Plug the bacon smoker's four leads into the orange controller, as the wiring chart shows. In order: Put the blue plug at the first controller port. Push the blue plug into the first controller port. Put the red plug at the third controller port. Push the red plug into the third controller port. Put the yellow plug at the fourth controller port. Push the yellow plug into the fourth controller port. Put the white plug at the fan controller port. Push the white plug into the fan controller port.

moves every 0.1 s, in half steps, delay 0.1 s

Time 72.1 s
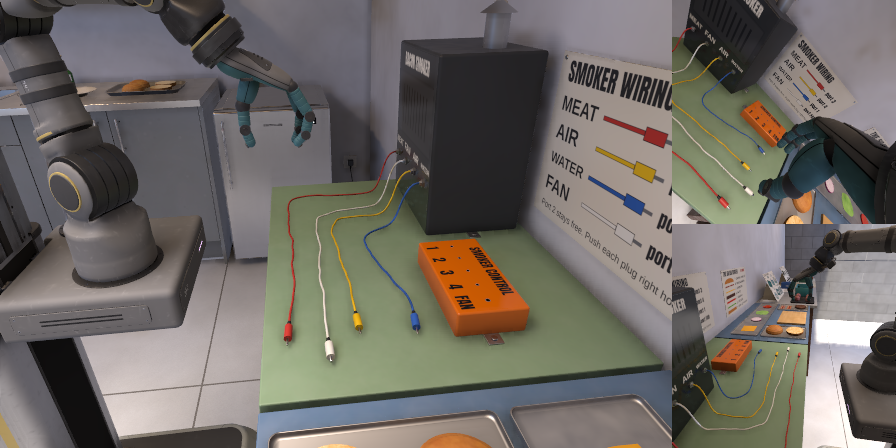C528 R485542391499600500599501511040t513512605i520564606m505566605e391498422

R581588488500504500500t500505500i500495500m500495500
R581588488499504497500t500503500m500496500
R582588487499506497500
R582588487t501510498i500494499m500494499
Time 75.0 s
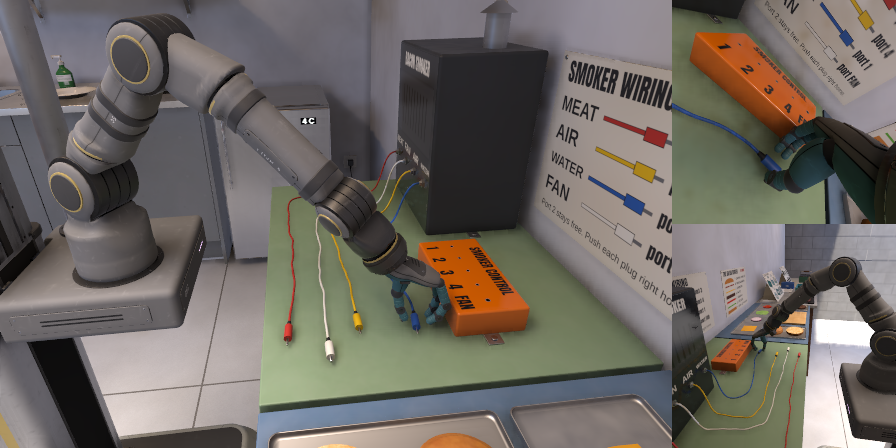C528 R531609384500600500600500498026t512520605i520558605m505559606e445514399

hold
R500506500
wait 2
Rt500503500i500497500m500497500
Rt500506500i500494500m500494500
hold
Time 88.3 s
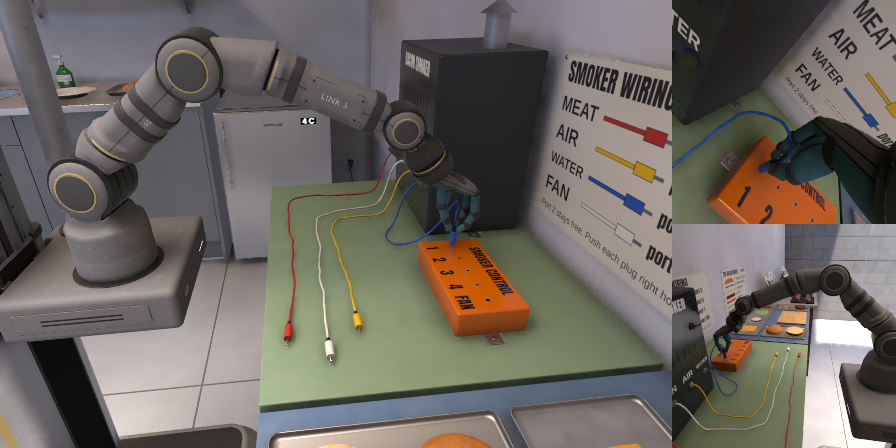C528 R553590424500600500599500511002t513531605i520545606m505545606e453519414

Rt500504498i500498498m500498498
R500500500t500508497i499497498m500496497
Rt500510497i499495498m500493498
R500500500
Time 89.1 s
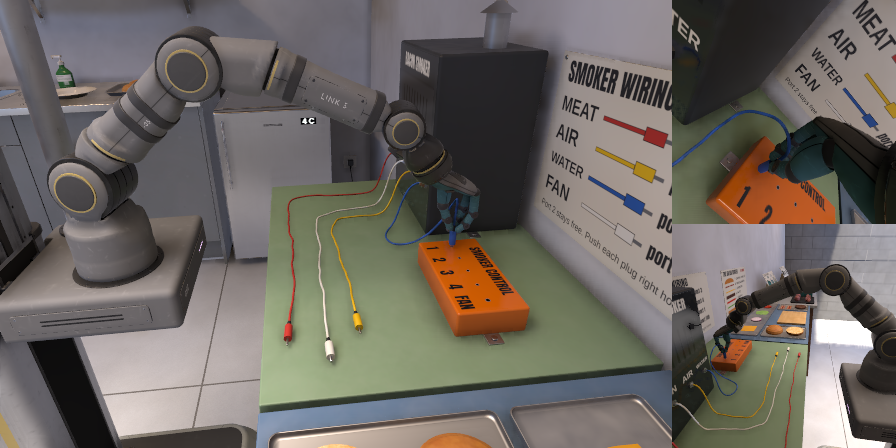C528 R553590424500600500599500511000t514532605i520543606m506545606e453519414

R498524499t500513496
R500528500
R500530500
R500530500
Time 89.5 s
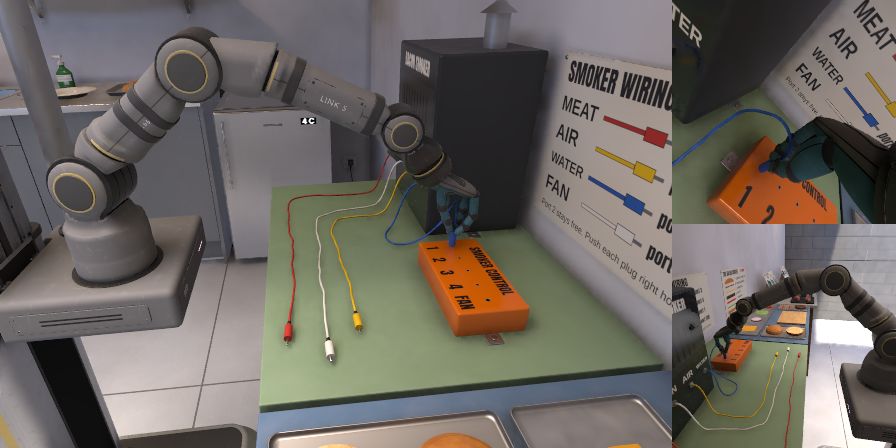C528 R553592424501600500599499511000t513532605i520543606m506545606e453519414

hold
R497524501
hold
hold
hold
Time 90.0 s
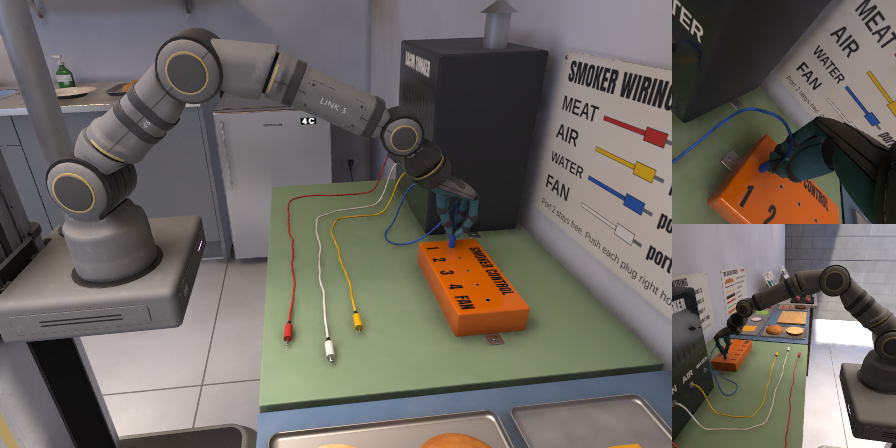C528 R553592423501600500599499511000t513532605i520543606m506545606e453519414

R499514502
R499504502
R499498502
R499494502
hold
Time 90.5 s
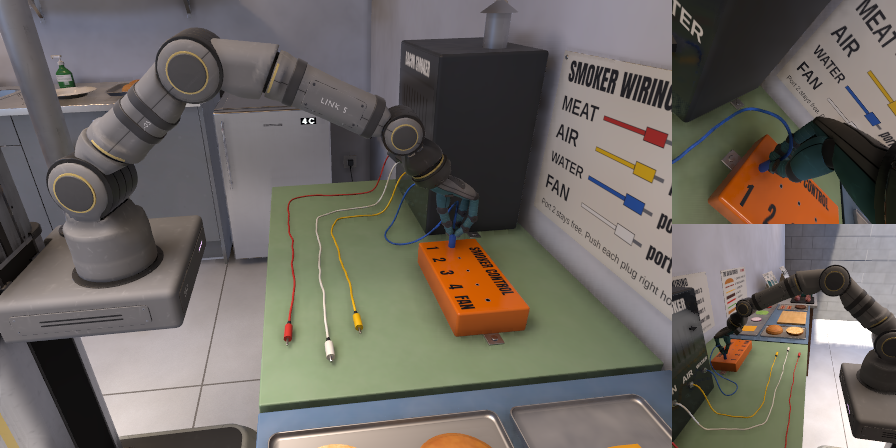C528 R553592423500600500599500511000t513533605i521543606m506545606e453519414

hold
hold
R500498500m499491496
R501498498t500506497i499499499m500497497
Rt500495499i500508500m500506498
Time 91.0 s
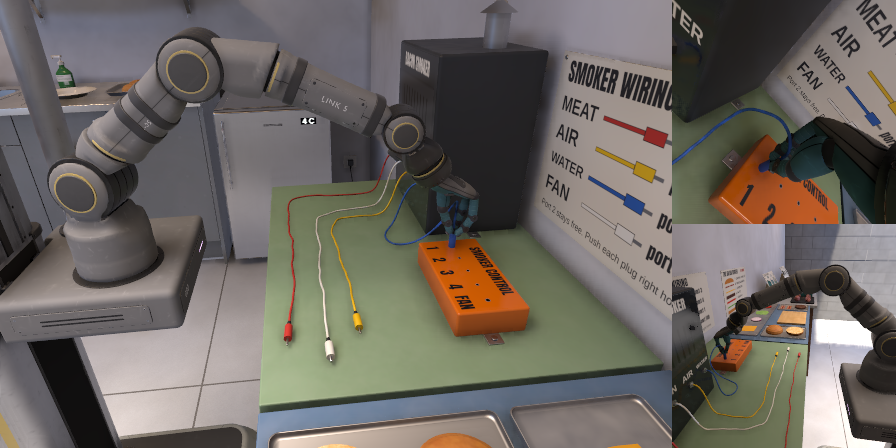C528 R553592424500600500599500511000t513533605i521544606m505545607e453519414

Rt499488500i500513500m500512499
Rt499487500i500510499m500514500
R499496494i500510499m500509500
R495478485t500496500
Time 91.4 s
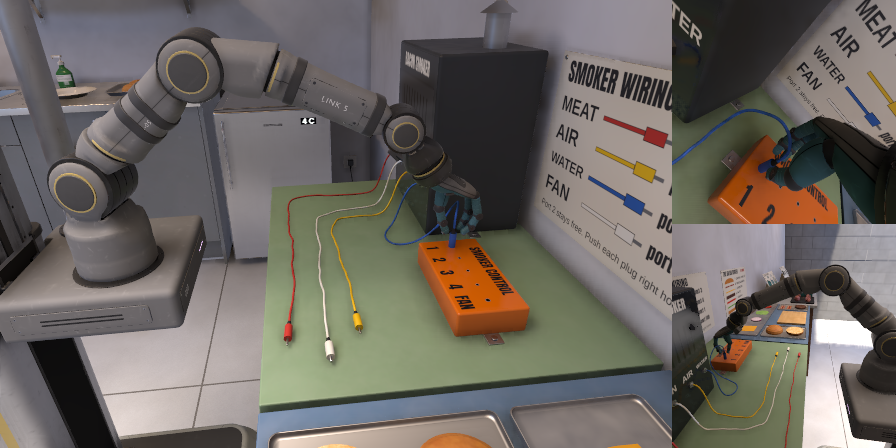C528 R553591423500600500599500511023t512521604i520555605m506558605e453519413

R488454471i500504500
R468434451
R445430434500502500500
R418440421
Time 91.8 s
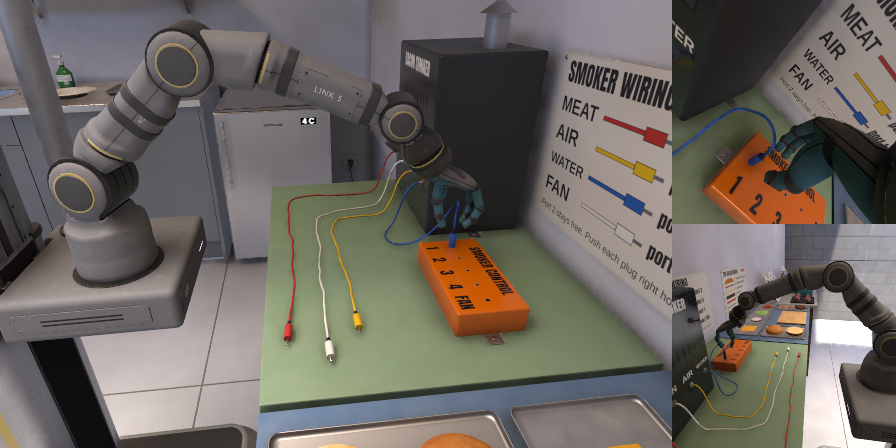C528 R549583418500600500599500511026t513520605i520559605m506559605e448514411

R397458417500504500500
R382480417
R376496420499504502500
R371510424499504502500
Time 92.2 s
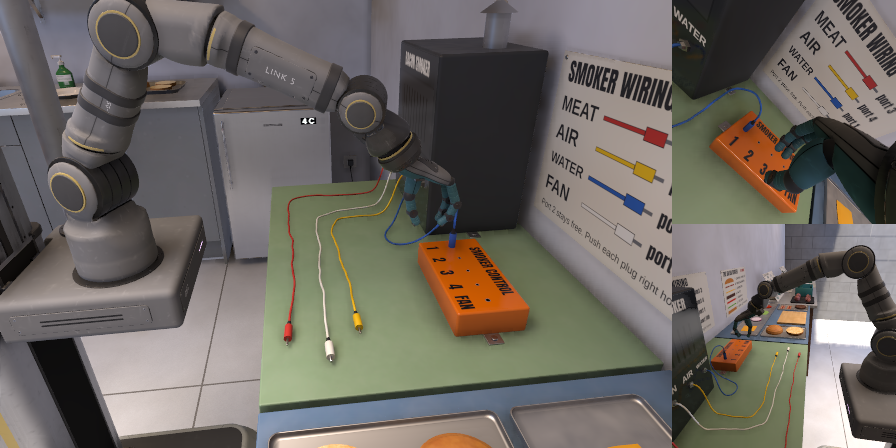C528 R533578405501600500600499509026t513520605i520559605m506559605e433504407

R371520426499506502500
R369528430
R371536431501504503500
R371542434501504503500
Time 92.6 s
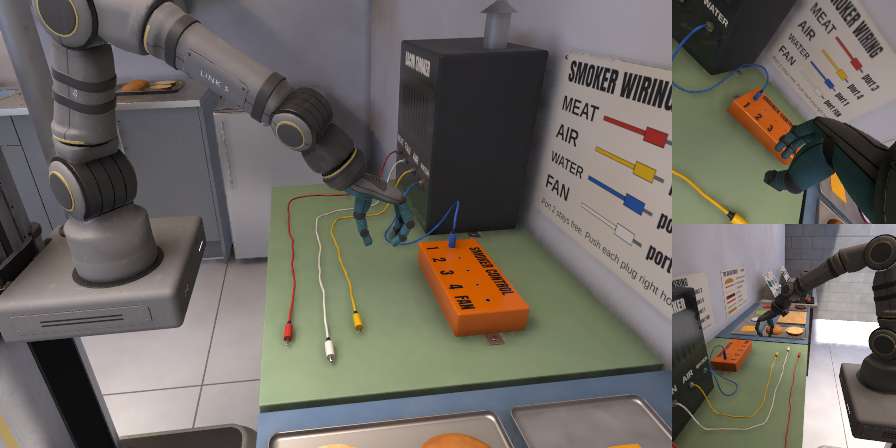C528 R513582394501600500600499507026t513520605i520559605m506559605e420499408

R372548436501504503500
R374552440501506503500
R380556442
R400556452500504500500
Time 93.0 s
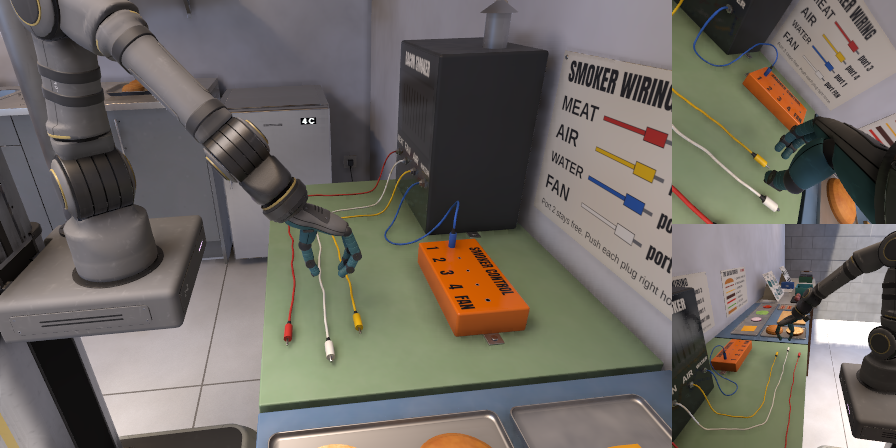C528 R493589384500600500600500504026t513520605i520559605m506559605e412497412

R426552464
R452540478
R471528486
R485516493
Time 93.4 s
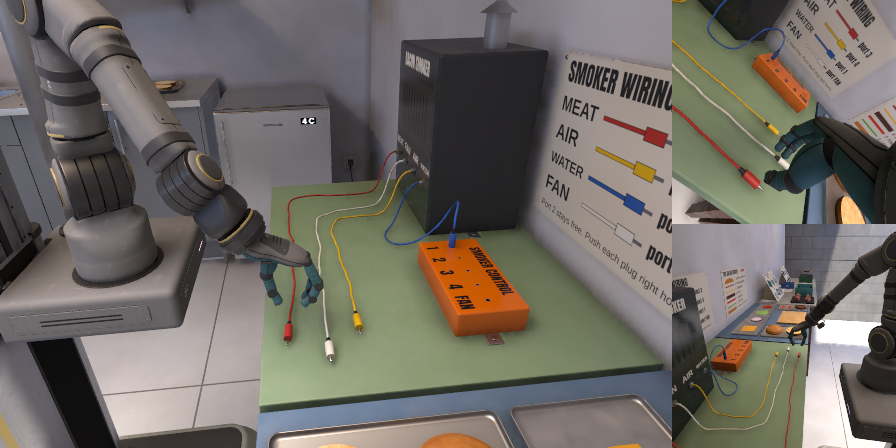C528 R483596380501600500600499503026t513520605i520559605m506559605e411497411

R493508496
R497504498
hold
hold
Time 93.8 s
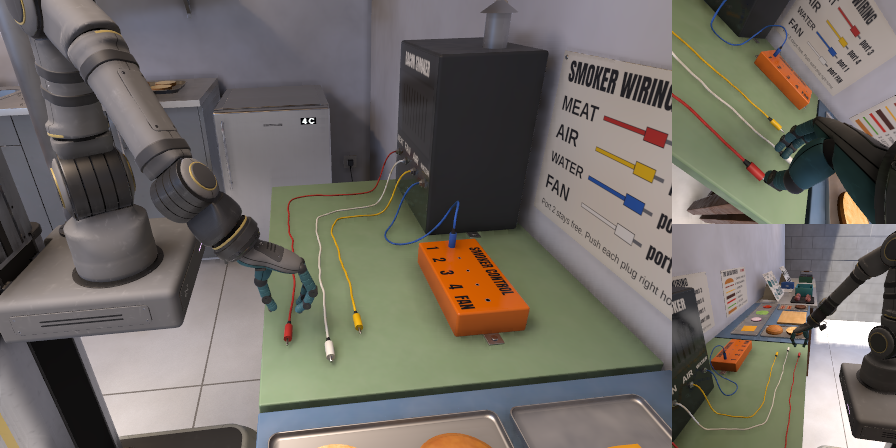C528 R482597379500600500600500503026t513520605i520559605m506559605e411497411

hold
R503516499
R502532501499500502500
R502548501
R502552501
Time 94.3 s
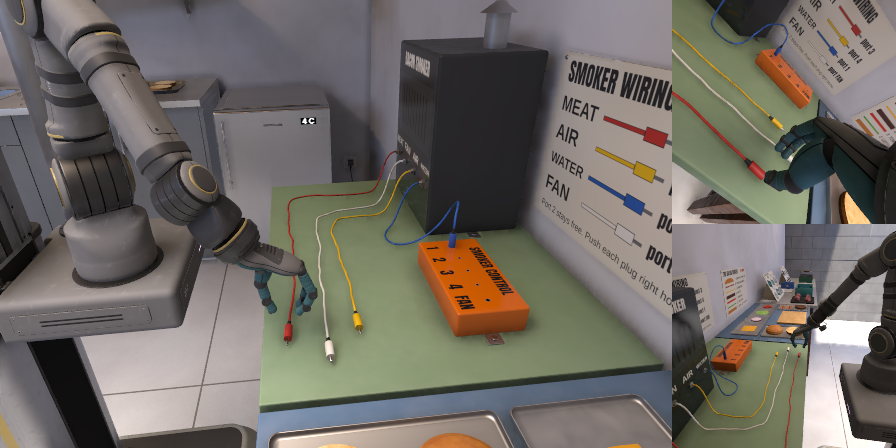C528 R482600379500600500600500503026t513520605i520559605m506559605e413498408

R500550500
R501544498
R501534498
R501524498
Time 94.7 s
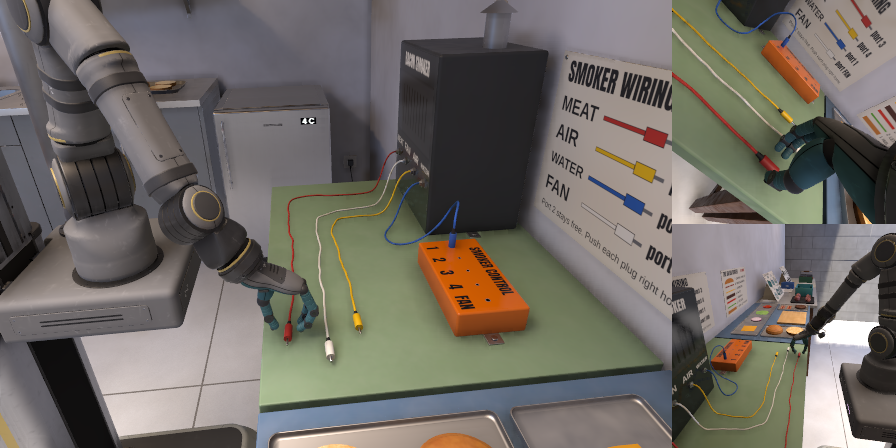C528 R482608379500600500600500503026t513520605i520559605m506559605e417499403

hold
hold
R502502501
R502502501
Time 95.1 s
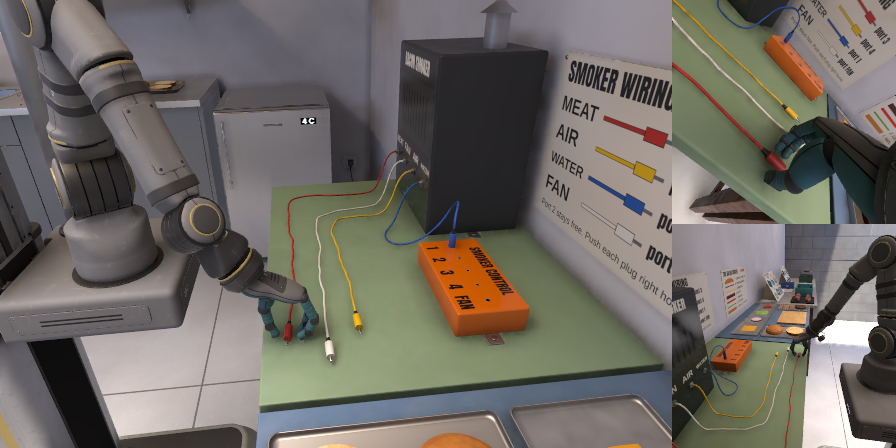C528 R482610379499600500600501503026t512520604i520559605m506559605e418500402

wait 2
Rt500505500i500496500m500496500
hold
Rm500496500
Rt501506500i500496500m500495500
Ri500496500
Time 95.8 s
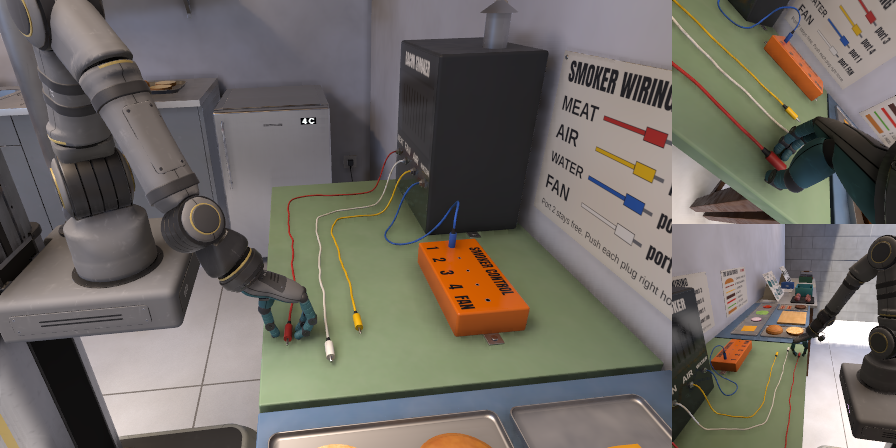C528 R482609379499600500600501503021t512521605i520555605m506555605e417500402

Rt501507499i500496500m500495500
Rt501508499i500496500m500495500
Ri500496500m500495500
Rt500508499i500496500m500495500
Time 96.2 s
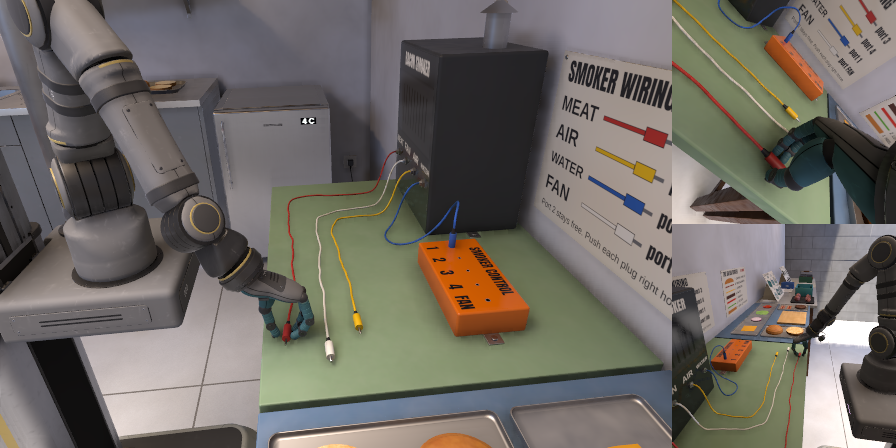C528 R482609379499600499600501503014t512523605i520551605m506549605e417500402

Ri500495500m500495500
Rt500503499i500495500m499500500
hold
Rt501508498i499499499m500497499
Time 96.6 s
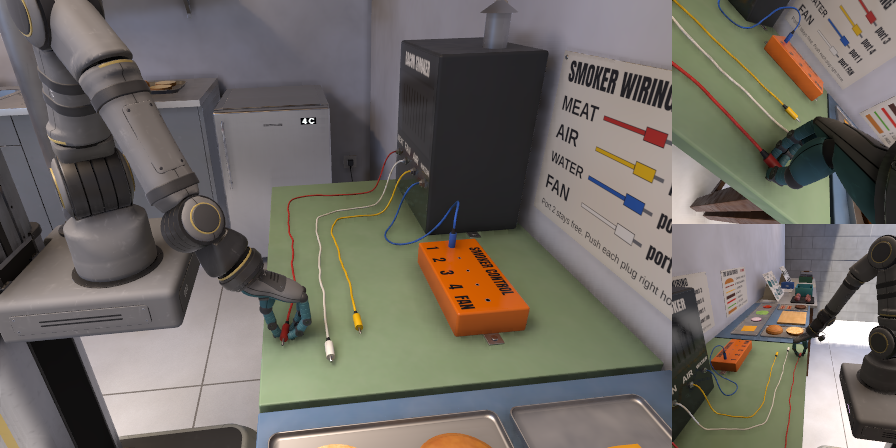C528 R482609379499600499600501503010t512524605i521546606m505546606e417500402

Rt501514497i498498499m500495498
Rt502516495i498497498m500494497
Rt502515496
R503500499i499495498
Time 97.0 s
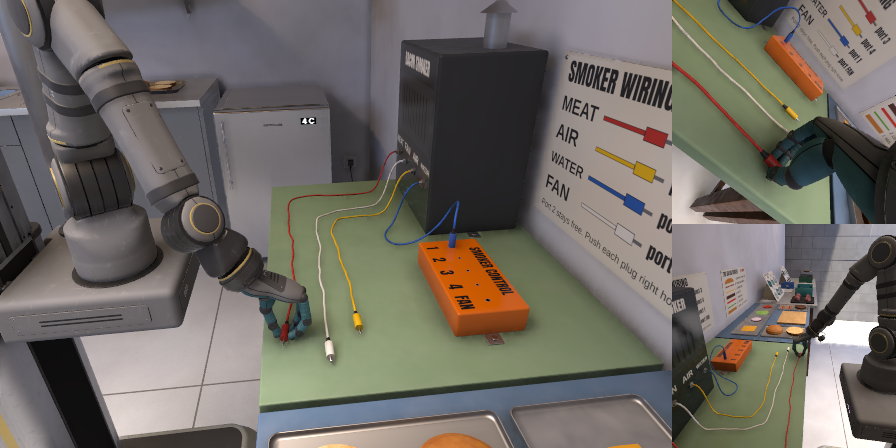C528 R482609379499600499600501503008t512526605i520547605m505546605e417500402

R503494499
R506480502
R512458503
R528436508504508498500
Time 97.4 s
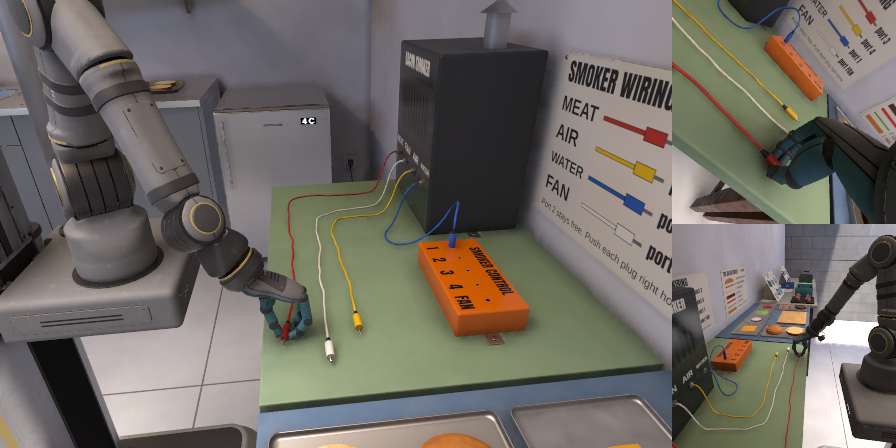C528 R482608379499600500600501503008t513526605i520547605m505546605e416499404

R551420516508524495500
R575416524514542493500
R591420528518558488500
R597432530523566484500
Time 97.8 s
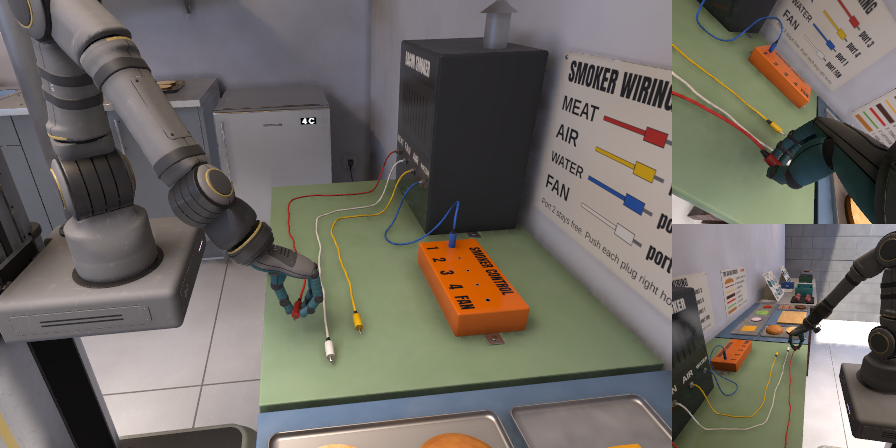C528 R490597382502600504600499490008t513526605i520547605m505546605e413498410

R595446530524568477500
R593454529525566473500
R592460531526564467500
R592464531528562461500
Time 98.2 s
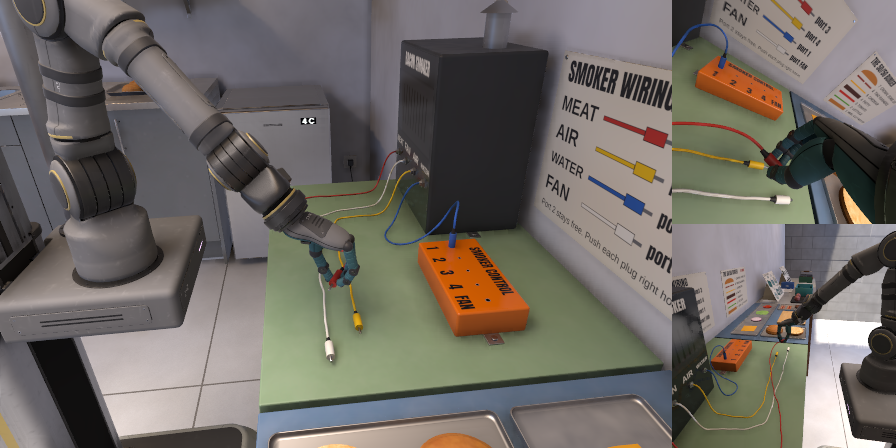C528 R505588387516598513589491456008t513526605i520547605m505546605e415498411

R591468533531562456500e535508497
R589472532533558450500e542510494
R586476532534552444500
R583482530535548442500
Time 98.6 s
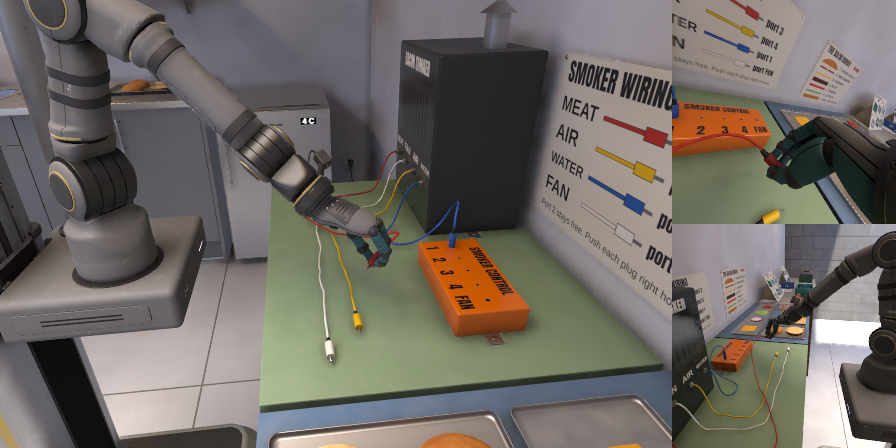C528 R519584391543589518567483428008t513526605i520547605m505546605e421499410

R579486529537544438500
R577490528539540437500t500513496m499493497
R574494529538536434500
R573498528539532432500
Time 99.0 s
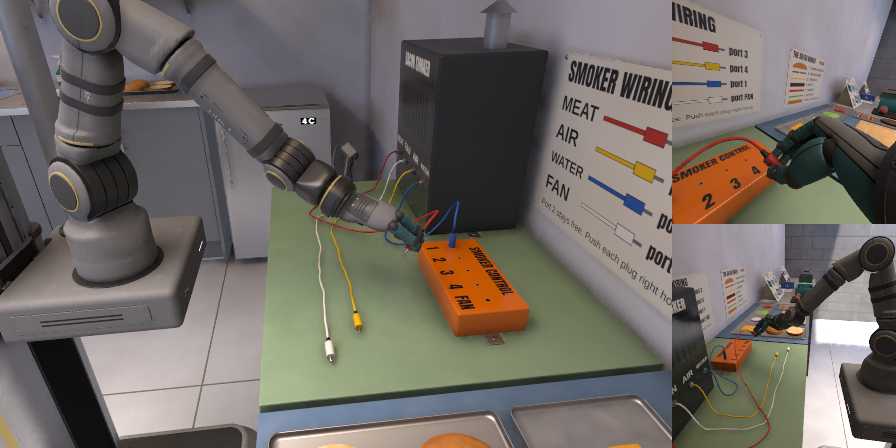C528 R533581396572566520542481411008t512526605i520547605m505546605e431504406

R571502527540528431500
R569506523540526431500
R566508524537522431500
R559512519534520436500
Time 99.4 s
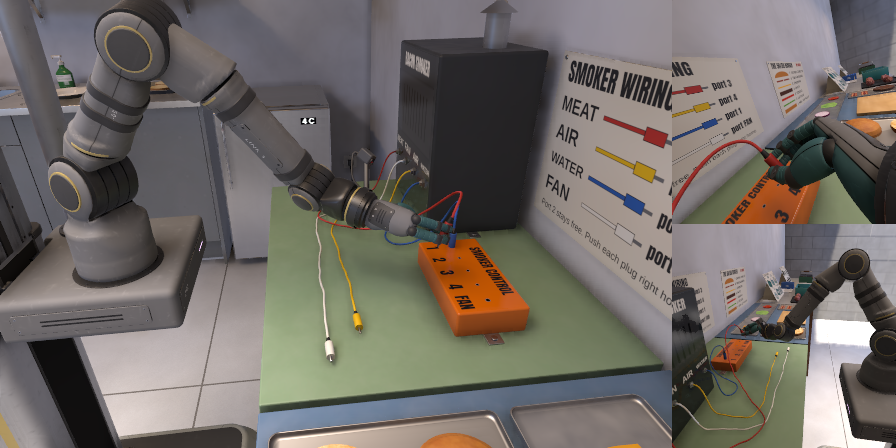C528 R545580400593532517521489403008t511527605i520547605m505546606e446514402

R548514517525514450500
R537518512517510466500
R525514509510506480500
R516512505505504489500
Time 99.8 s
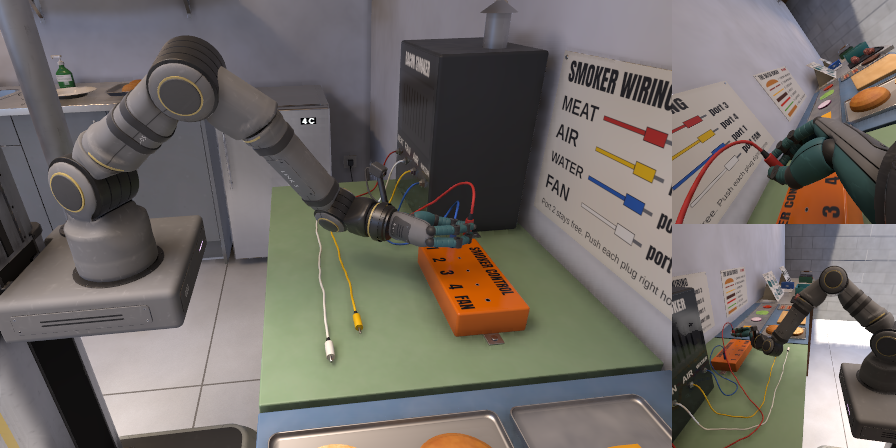C528 R552581403599504512512499401007t511527605i520547605m505547606e456525402

R508506503
R504502500502500497500t502512497
Re503506492
hold
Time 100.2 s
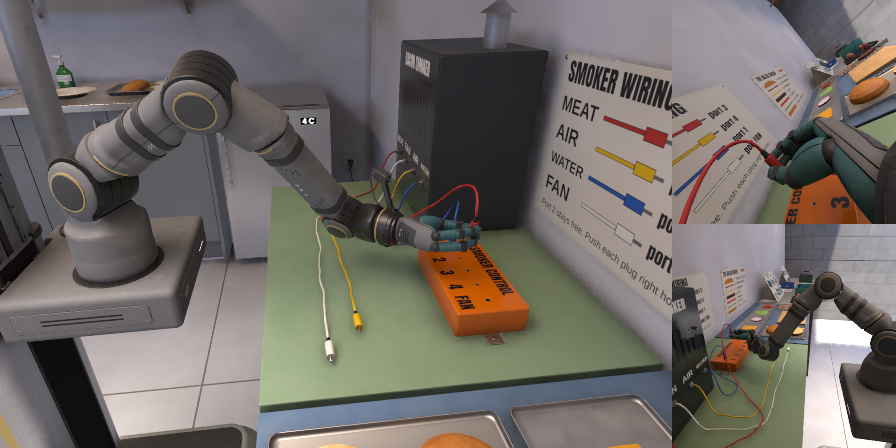C528 R554582403599500511511500401008t512526605i520547605m505546606e457527402

R501500498500500500500
hold
hold
hold
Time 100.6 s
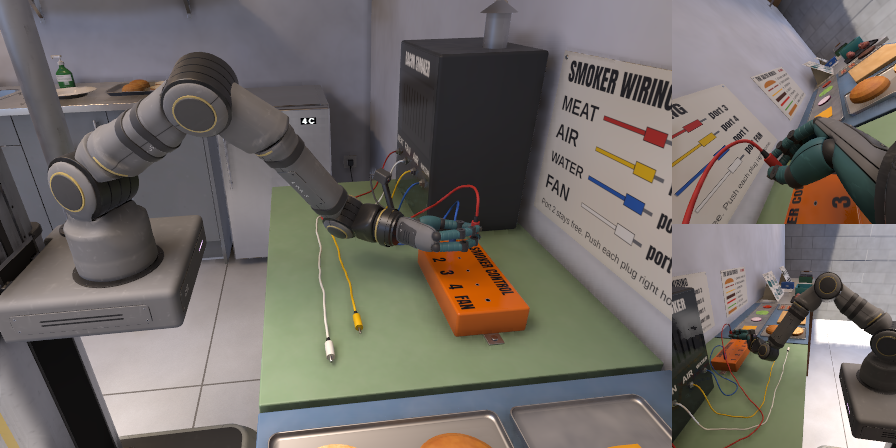C528 R554582403599500511511500401008t512526605i520547605m505546605e457527401

hold
R498514499497500501500
R498530499493500500500
R497546498491500499500
R498550499
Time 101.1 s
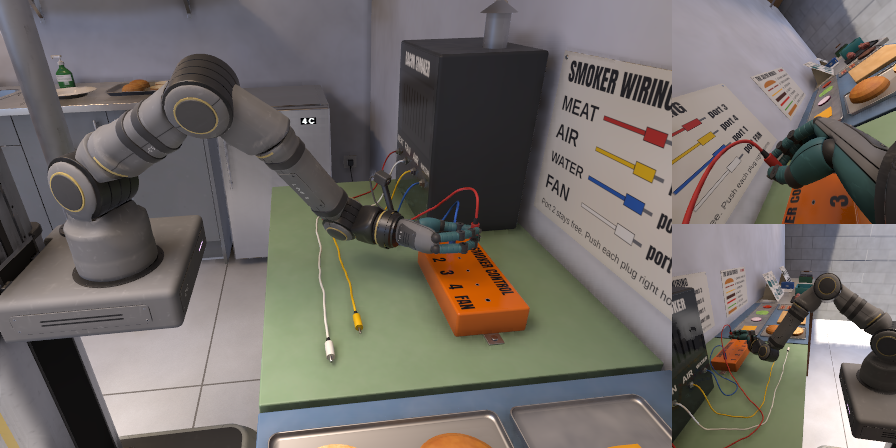C528 R554585403599500511511498401008t512526605i520547605m505546605e459530402

R498548499496500500500
R497542501
R498532499
R498524499
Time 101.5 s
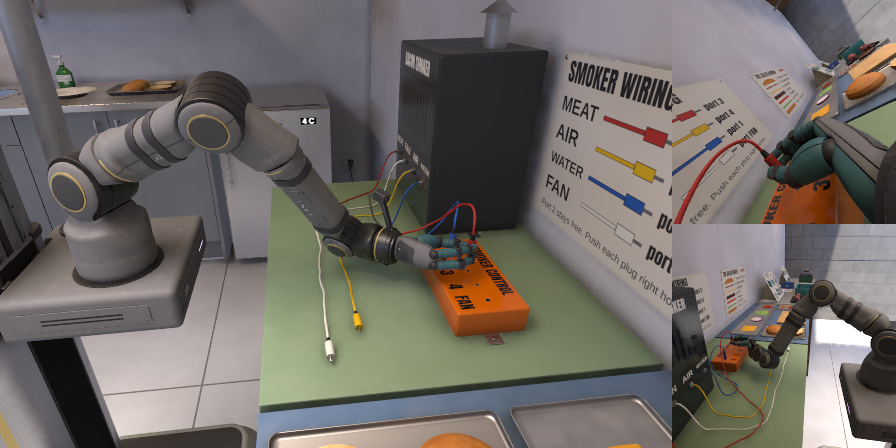C528 R554592403599500511511495401008t512526605i520547605m505546605e462535402

R500516500
R500512500
R501510498
R501510498
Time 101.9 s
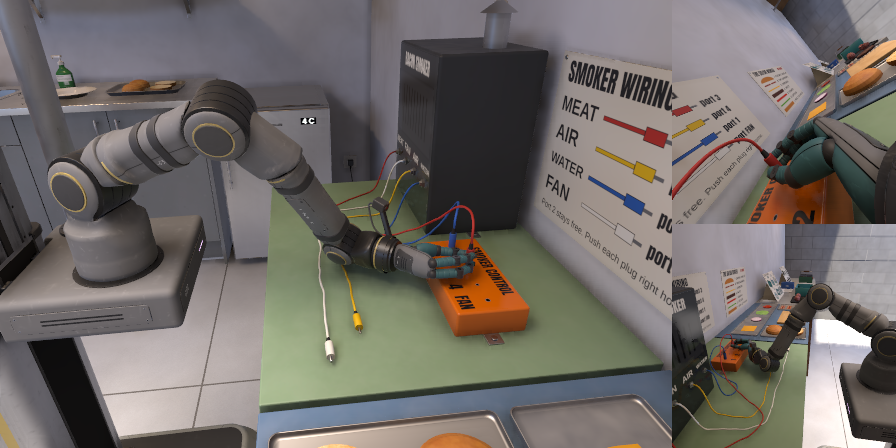C528 R554595403599500511511496401008t512526605i520547605m505546605e463536402

hold
hold
hold
hold
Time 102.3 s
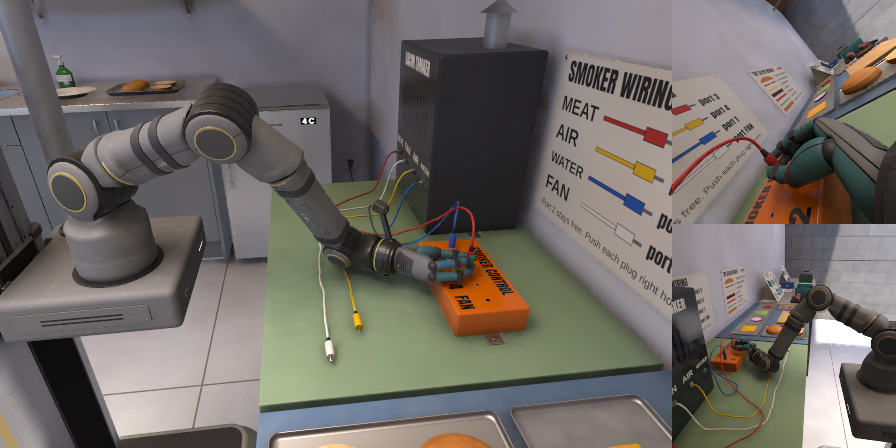C528 R554596403599500511511495401008t513526605i520547605m505546605e463537402

R499506502t500516494i499493497m500491495
R499510502t500517494m500490495
R499514502
R500514500
hold
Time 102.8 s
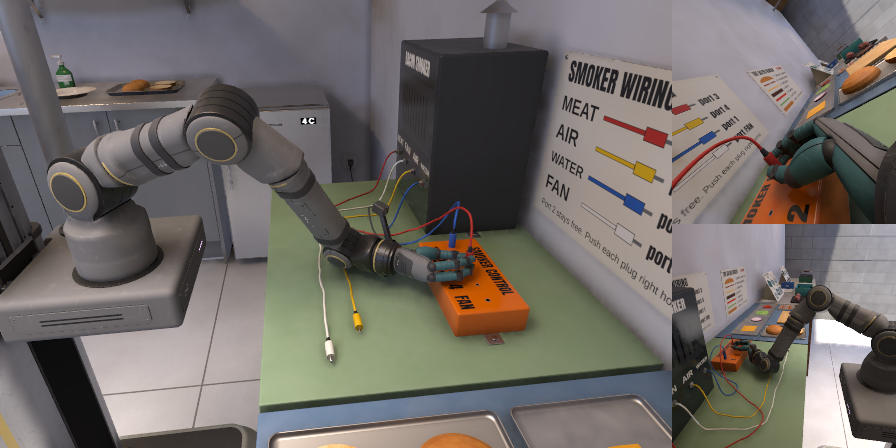C528 R553596403599500511511495401007t513527605i520547605m507546605e463538402

R502508501
hold
Rm498489494
R500506500
